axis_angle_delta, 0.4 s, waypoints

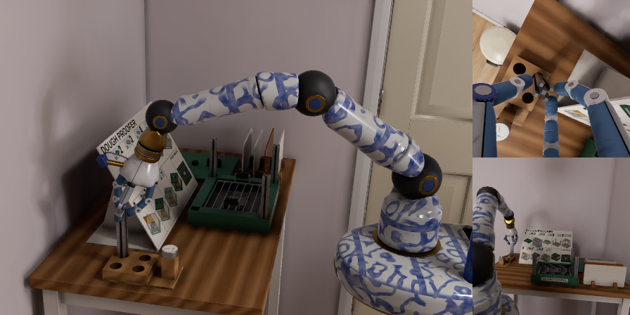R 733 81 146, 37 -3 -93, -9 -100 -1, 26, tips 0 -36 146, 12 7 147, -12 7 146. Base. Camera 399 1289 767, 6 -93 -36, -100 -8 4

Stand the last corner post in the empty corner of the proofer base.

position: 0.0 0.0 0.0; rotation: -1.00 -0.03 0.03 0.5; gripper: 1.1; thumb: 0.0 0.9 0.0; index: -0.7 -0.4 0.0; middle: 0.6 -0.4 0.0
base: 0.0 0.1 0.0
